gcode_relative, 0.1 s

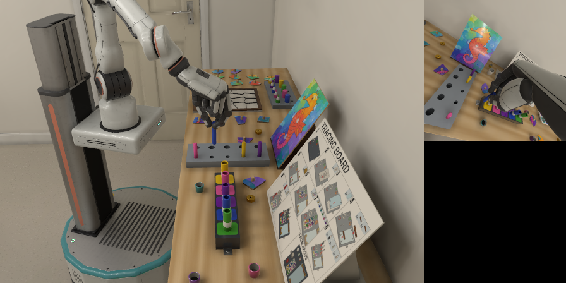R 533 -236 212, 5 1 -100, 99 16 5, 1, tips 21 55 176, 34 79 178, 9 76 177, -14 60 80, -31 59 73. Base. Camera 833 -1225 766, -25 82 -52, 96 28 -2

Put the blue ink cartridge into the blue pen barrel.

G91 G1 X9.2 Y-20.6 Z2.6 A0.0 B0.0 C0.0 S0.0
